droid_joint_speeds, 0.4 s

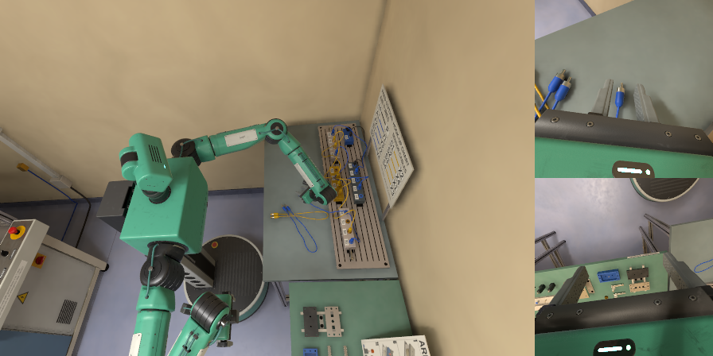R joints 97 91 -62 139 118 -112 54, 299 -387 372, 0 0 -100, 0 100 0, 110. L joints 86 20 -120 73 102 -108 7, 552 244 59, -54 53 -65, 70 71 0, 32. Torso joints 710. Base. Camera 527 -484 1298, -10 55 -83, 99 0 -12

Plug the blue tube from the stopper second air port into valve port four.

[0.00, 0.00, 0.00, 0.00, 0.00, 0.00, 0.00, 0.00, -0.05, -0.03, -0.01, -0.06, -0.03, 0.01, -0.03, 0.71, 0.000, 0.000, 0.000, 0.000]
